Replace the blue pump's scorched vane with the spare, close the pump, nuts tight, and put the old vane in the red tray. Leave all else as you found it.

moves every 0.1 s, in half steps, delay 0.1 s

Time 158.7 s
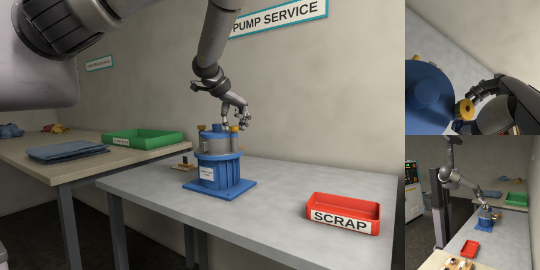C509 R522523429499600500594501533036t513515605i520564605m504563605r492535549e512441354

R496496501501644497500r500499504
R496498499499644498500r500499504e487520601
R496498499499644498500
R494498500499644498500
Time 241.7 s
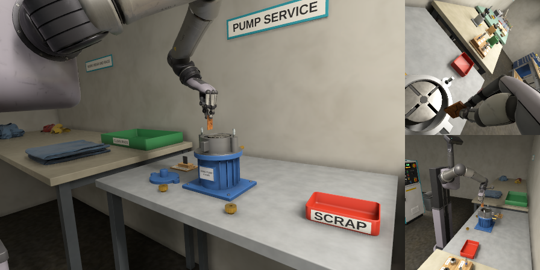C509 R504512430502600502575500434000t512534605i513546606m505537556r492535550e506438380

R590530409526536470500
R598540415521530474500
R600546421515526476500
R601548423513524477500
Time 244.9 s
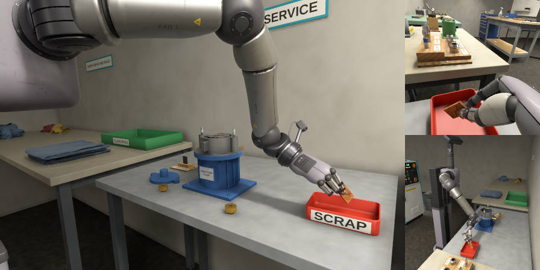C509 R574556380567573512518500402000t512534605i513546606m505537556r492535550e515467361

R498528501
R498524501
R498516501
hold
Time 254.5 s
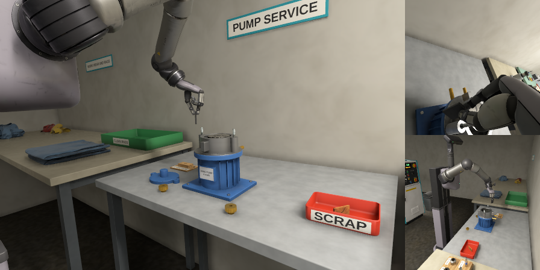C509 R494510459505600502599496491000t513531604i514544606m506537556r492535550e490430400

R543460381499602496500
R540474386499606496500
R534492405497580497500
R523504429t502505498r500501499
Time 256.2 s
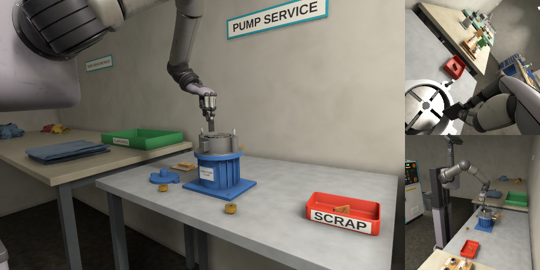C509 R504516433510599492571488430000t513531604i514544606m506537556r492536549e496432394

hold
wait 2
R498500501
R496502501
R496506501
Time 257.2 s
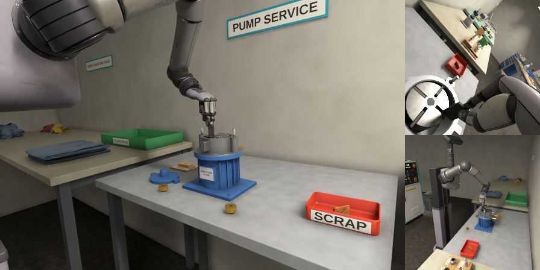C509 R504519433510599492571488430000t513531604i514544606m506537556r492536549e496433395

R498508501
hold
hold
hold
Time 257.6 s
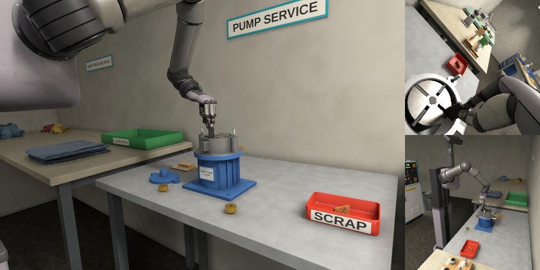C509 R504521433510599492571488430000t513531604i514544606m506537556r492536549e496434396

R498512501
R498524501
R498534501
R497538499
R497538499
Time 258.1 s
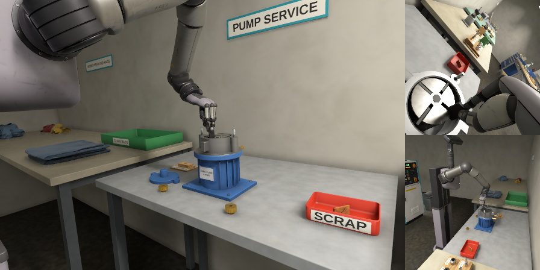C509 R504524433510599493571488430000t513531604i514544606m506537556r492536549e496436397

R497536499
R498524501
hold
R498504501t502504499i500495498
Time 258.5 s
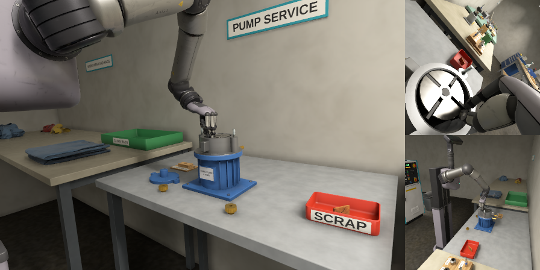C509 R504529433509599492571488430000t513531604i514544606m506537556r492536549e496440399

Ri500496498r500499501
Rm500500501
hold
hold
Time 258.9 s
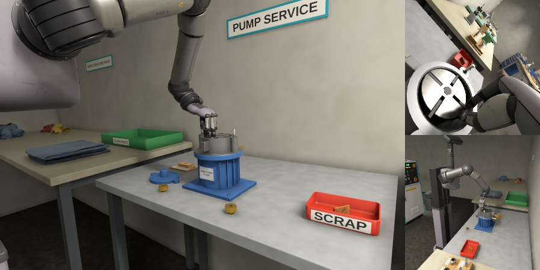C509 R504530433510599493571488430000t513531604i514544605m506537556r492535550e496440399

Rt501503499i500497499
Rt500501500i500499500
Rt500499500i500501500
Rt500497500i500502500
Rt501496500i500503500
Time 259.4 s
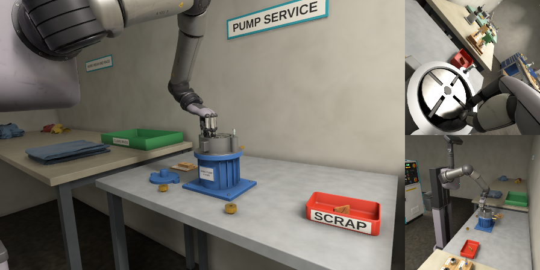C509 R504531433510599493571488430000t513531604i514545606m506537557r492535550e496440399

R498498501t501496500i500503500
R498492501
R498484501t500498500
R498472501
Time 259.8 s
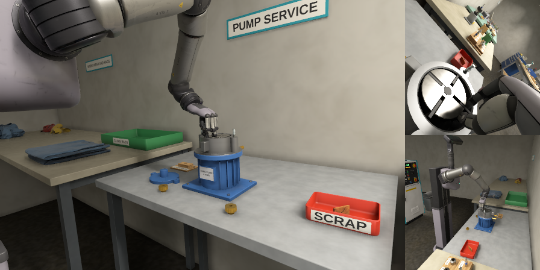C509 R504530433510599492571488430003t513527604i514548606m506537557r492535550e496440399

R497464499
R497456499i499502500
R497454499t500501501i499503500m500500502r500500503
R497466499m500499503r500499504
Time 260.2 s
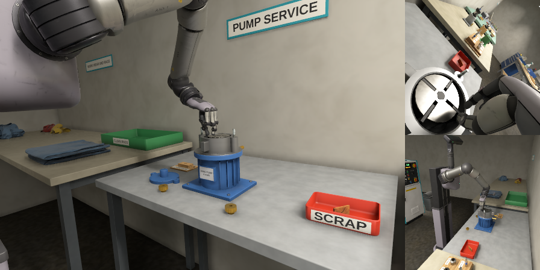C509 R504526433510599493571488430004t513526604i514549606m506537557r492535550e496437397

Ri500502500m500500504r500499504
R498492501m500500503
hold
Rr500500501
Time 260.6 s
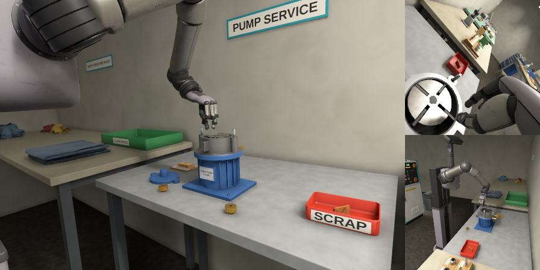C509 R504521433509599492571488430005t513527605i513552605m506537561r492534554e496434396

hold
Rt500499500i500502500m500500501
Rt499491501i500511502m499501510
Rt499478502i500523502m498510528
Rt500469499i503530499m497531539
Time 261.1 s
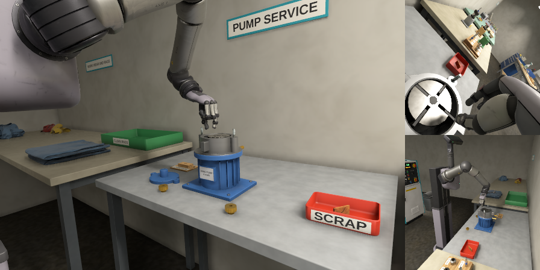C509 R504521433510599492571488430008t513525605i513555606m505536564r492534555e496434396

Rt501471497i506526497m500546532
Rm501539515
Rt500491498i504507498m502526503
Rm501512499
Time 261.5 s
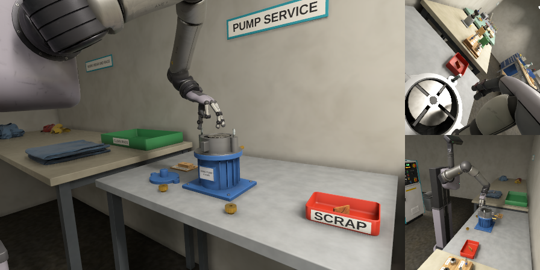C509 R504521433510599492571488430081t513491604i518588605m504581606r492534555e496434396

Rm501506500
R489494506502498499500t500508501i501489501m501489500
R473484515507494496500t500511501i500484501
R447482532518484490500t500514501i500486501m500489500
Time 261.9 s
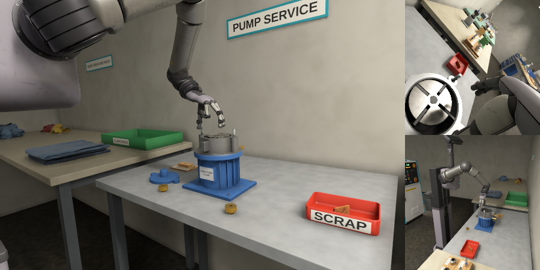C509 R504521433510599493571488430081t513491604i520586605m505587606r492534555e496434396

R419488550535468478500t500512500i500490500m500489500
R398508561546458474500t500506500i500495500m500495500
R390530568552454472500t500505500i500496500m500495500
R392552567550454479500t500504500i500499500m500499500e439524571
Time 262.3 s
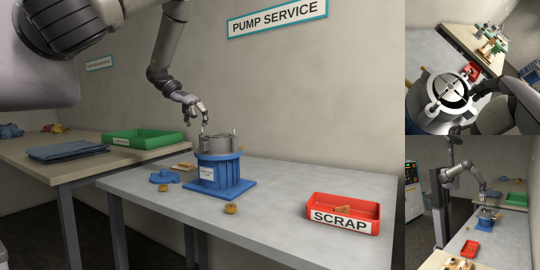C509 R491520442521597515581492442052t513506605i520570605m506572606r492534555e490431400

R399572565547458482500t500506500i500498500m500497499r500500498e436550580
R406588560546460487500t500501500i500499500m500499500r500501500e438568579
R413600556547460489500t500504500i500497500m500496500r500500499e438586575
R419606550546460491500t500499500i500501500m500499500r500500501e459616562
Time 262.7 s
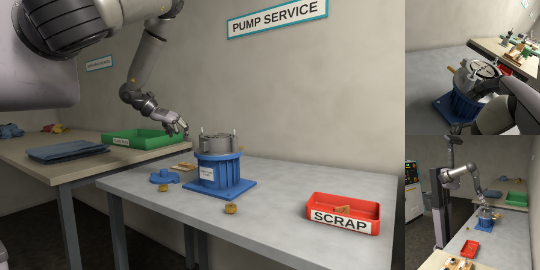C509 R475532454523586545592496462046t513511605i520568605m506569605r492534555e479437412

R426610545542462494500i500501500e484640541
R438600537535470497500e501644523
R454582528523480499500
R473556515e508586498
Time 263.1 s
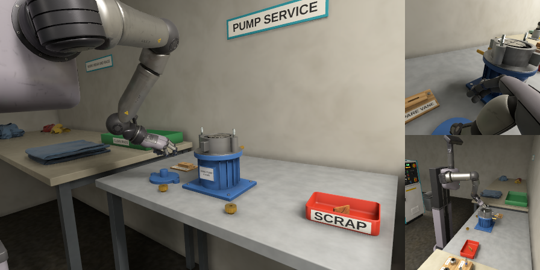C509 R463549462514573567598500480046t513510605i520568605m506568605r492534555e474458421

hold
R494512502
hold
hold
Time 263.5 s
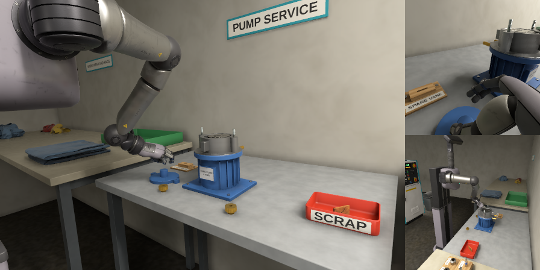C509 R460554463512571570599500483046t513510605i520569605m506568605r492534555e475469421

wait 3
R501500497
hold
hold
R500500500
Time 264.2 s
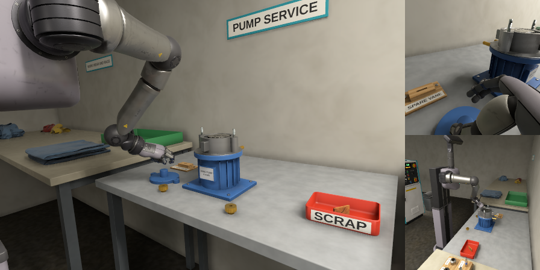C509 R460554463512571570599500483046t513510605i520569605m506568605r492534555e475469420

hold
hold
R497514499
R497526499
R496536499500498500500e501536496
